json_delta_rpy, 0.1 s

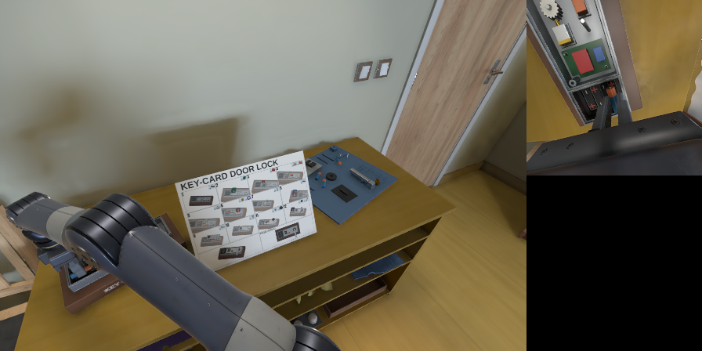R 599 328 92, -7 0 -100, -99 -8 7, 13. Base. Camera 13 108 734, 64 -43 -64, -55 -83 0

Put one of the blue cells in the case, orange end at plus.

{"arm": {"grip": 0.06}}
